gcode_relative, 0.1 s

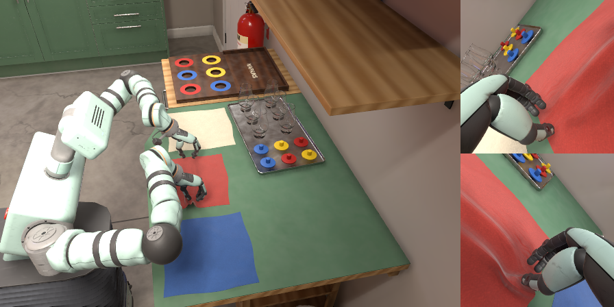R 542 -19 25, 0 0 -100, 100 0 0, 13, tips 12 27 104, 19 53 106, 3 52 105. L 543 181 27, 0 0 -100, -100 0 0, 21, tips 12 -22 104, 19 -56 105, 3 -56 105. Base. Camera 521 -886 943, 12 75 -65, 99 -16 0

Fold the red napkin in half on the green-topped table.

T1 G91 G1 X-0.6 Y1.0 Z0.3 A0.0 B0.0 C0.0 S20.0
T1 M100 (thumb) 0.9 -5.2 0.0
T1 M100 (index) 0.0 4.6 -0.9
T1 M100 (middle) -0.9 5.3 -0.1
T2 G91 G1 X-1.2 Y0.1 Z0.6 A0.0 B0.0 C0.0 S29.5
T2 M100 (thumb) 0.1 5.9 -0.1
T2 M100 (index) -0.2 -5.5 -0.2
T2 M100 (middle) 0.2 -6.0 -0.3
